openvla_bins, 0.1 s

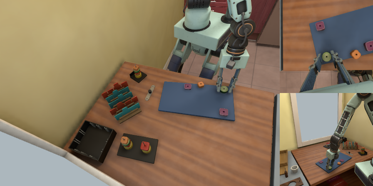R 406 -26 739, 12 77 63, -95 -9 29, 35. Base. Camera 689, -19 -57 -80

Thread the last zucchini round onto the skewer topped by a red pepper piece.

126 124 121 128 128 128 58 128 128 128
